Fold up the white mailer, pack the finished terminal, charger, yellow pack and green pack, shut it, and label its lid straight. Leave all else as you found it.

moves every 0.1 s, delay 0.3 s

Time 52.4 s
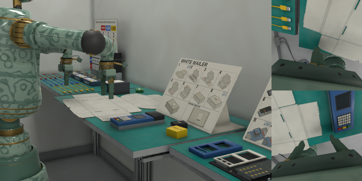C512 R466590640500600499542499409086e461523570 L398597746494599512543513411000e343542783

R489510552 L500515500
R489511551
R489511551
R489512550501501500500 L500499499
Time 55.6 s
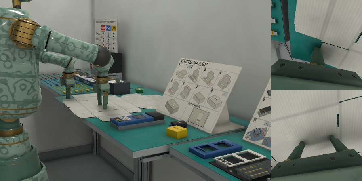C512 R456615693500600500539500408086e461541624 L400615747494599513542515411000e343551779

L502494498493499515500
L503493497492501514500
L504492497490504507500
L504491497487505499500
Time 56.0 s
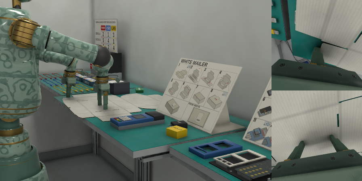C512 R456615693500600500539500408086e461541624 L400613747484598509542515410000e347550779

L504490496485504494500e482501503
L504488495483503493500e480501503
L505486492482502494500
L506486490483501494500
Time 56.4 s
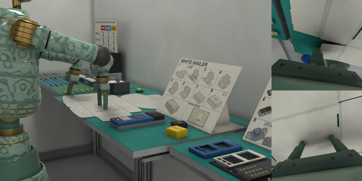C512 R456615693500600500539500408086e461541624 L400609746473596496536506407000e350548779

L508484486489500496500
L510483482
L512485478
L513487474
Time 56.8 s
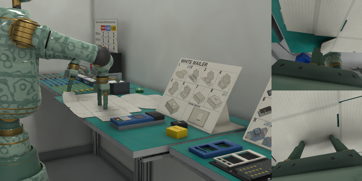C512 R456615693500600500539500408086e461541624 L402604743482595473532480408000e342548781

L515493469
L516500465
L516509466
L514516469e520519483
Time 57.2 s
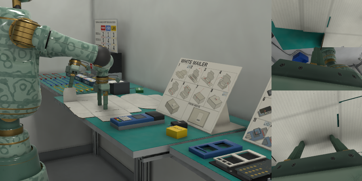C512 R456615693500600500539500408086e461541624 L406597734483594470532476408000e349547780

L511521475
L509523481
L506521488
L504517493
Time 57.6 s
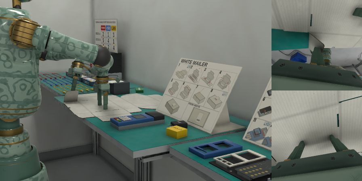C512 R456615693500600500539500408086e461541624 L412600719483594470532477408000e360552774

L503512497
L502508498
hold
hold
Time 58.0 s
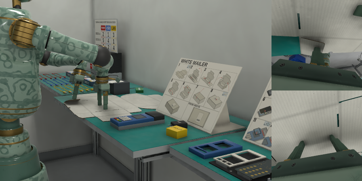C512 R456615693500600500539500408086e461541624 L415608713483594470532476408000e363558769

hold
L501501501
L502499502
L506489510503498501500
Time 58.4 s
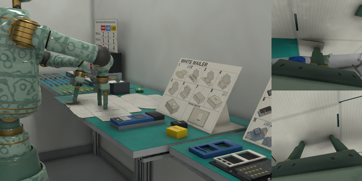C512 R456615693500600500539500408086e461541624 L415610712483594470532476408000e363560768

L510480518507497502500
L514480526512496501500
L516483531515496498500
L518489533515497497500
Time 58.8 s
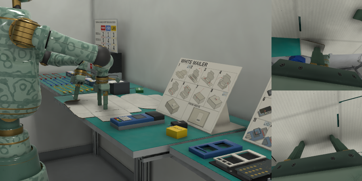C512 R456615693500600500539500408086e461541624 L417607715483595473534479408000e364558769

L520494536513498497500e507490502
L524498539510499497500e505496500
L528500543507501497500e505498498
L530501544505502498500
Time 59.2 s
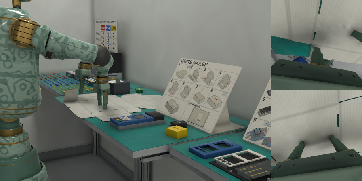C512 R456615693500600500539500408086e461541624 L423600728486599492539498408000e369548772

L531502544505501498500
L531502544506501498500
L530502544506502497500
L530502543506502497500
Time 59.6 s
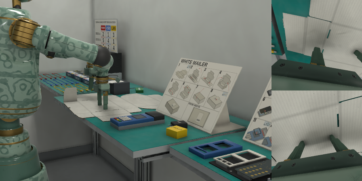C512 R456615693500600500539500408086e461541624 L435600746490599502538506408000e372547771

L529505541505501498500
L522514531504501498500
L514524519503501498500
L507527509
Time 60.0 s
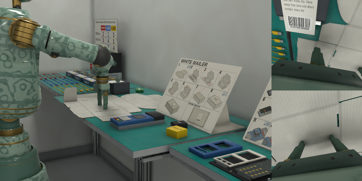C512 R456615693500600500539500408086e461541624 L448601765493599510537512408000e378546768

L503525503501501499500
L501521501
L501517500
L501510500
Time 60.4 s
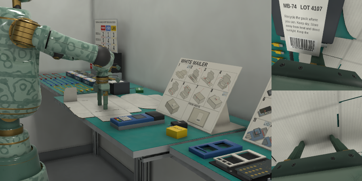C512 R456615693500600500539500408086e461541624 L453610772494599513536514408000e383547762

L501506500
hold
hold
L503503496
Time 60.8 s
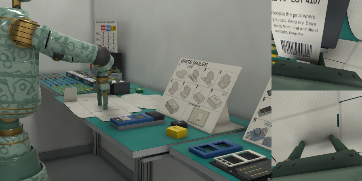C512 R456615693500600500539500408086e460541624 L453614772495599513536514408000e384550761

L505500492
L506500489
L505500492
L503498495
L502495497500500499500
L502495497502501494500
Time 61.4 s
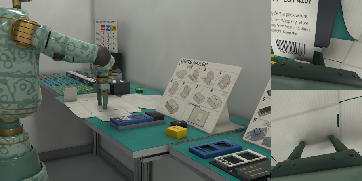C512 R456615693500600500539500408086e461541624 L454614770495599513536514408000e385550760

L502495497504502488500
L502495497505501484500
L502494495504499484500
L502493494497497488500
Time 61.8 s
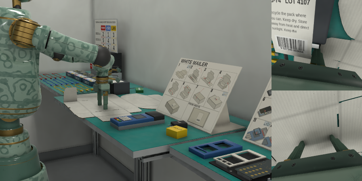C512 R456615693500600500539500408086e461541624 L454612769501599517537516408000e380551763

L502492494489495492500
L503491493485495493500
L503490493483497492500
L504488491482499492500
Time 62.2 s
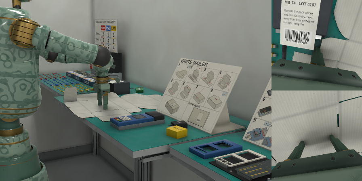C512 R456615693500600500539500408086e461541624 L454609769519596521541512410000e372552768

L505486488484500493500
L507485484490500495500
L509485481
L512485477
